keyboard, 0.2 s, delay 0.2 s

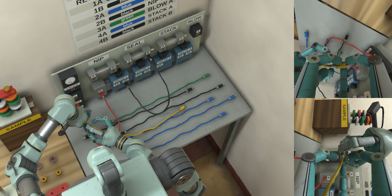R -260 1572 793, -86 1 50, 25 -86 45, 29, tips 0 -23 133, 20 11 133, -20 11 133. L -286 1585 807, 16 97 18, -98 14 16, 13, tips 0 15 129, 12 -5 130, -15 -7 131. Base. Camera 1761, -1 86 51, 100 1 0

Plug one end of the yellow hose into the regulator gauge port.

R> a1 x1 L> x13
